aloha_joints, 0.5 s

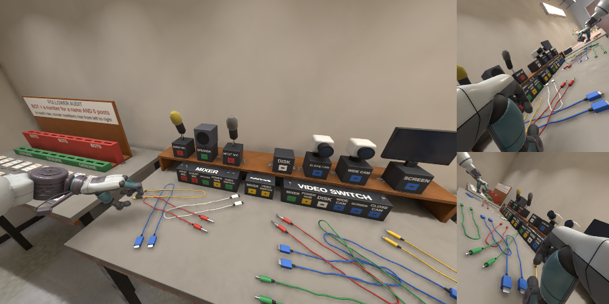R joints 114 100 -99 105 162 -44 -93, 571 -503 63, 31 39 -87, 53 69 50, 14, tips 24 34 133, 26 82 135, 9 54 93. L joints 108 101 -94 106 164 -43 -94, 570 506 66, 31 -40 -86, -53 68 -50, 14, tips 24 -34 133, 26 -82 136, 8 -54 93. Torso joints 332. Base. Head 17 27. Camera 252 28 511, 85 26 -46, 29 -96 0
[1.893, 1.757, -1.646, 1.847, 2.867, -0.752, -1.647, 0.12, 0.024, -0.034, 0.133, 0.026, -0.082, 0.136, 0.008, -0.054, 0.093, 1.988, 1.750, -1.731, 1.840, 2.836, -0.762, -1.631, 0.12, 0.024, 0.034, 0.133, 0.026, 0.082, 0.135, 0.009, 0.054, 0.093, 0.332, 0.000, 0.000, 0.000, 0.296, 0.477]

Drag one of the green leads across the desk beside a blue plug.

[1.893, 1.759, -1.644, 1.851, 2.864, -0.749, -1.645, 0.12, 0.024, -0.034, 0.134, 0.026, -0.082, 0.135, 0.008, -0.054, 0.093, 1.988, 1.751, -1.733, 1.838, 2.840, -0.765, -1.635, 0.12, 0.024, 0.034, 0.133, 0.026, 0.082, 0.135, 0.008, 0.054, 0.093, 0.333, 0.008, 0.015, 0.001, 0.296, 0.477]
